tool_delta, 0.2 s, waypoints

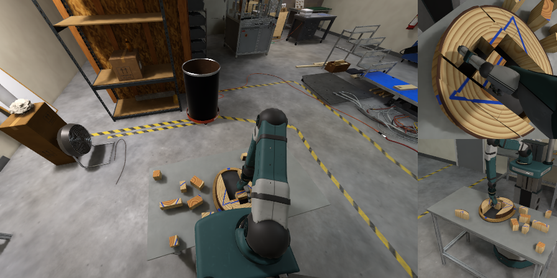R 258 932 373, 59 80 12, -78 60 -16, 0, tips 112 49 64, 22 52 77, 5 52 79. Base. Camera 976, 0 76 65, 100 0 0

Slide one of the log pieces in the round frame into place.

R500500500500500500500t504497492i500501500m500501500 B500500500
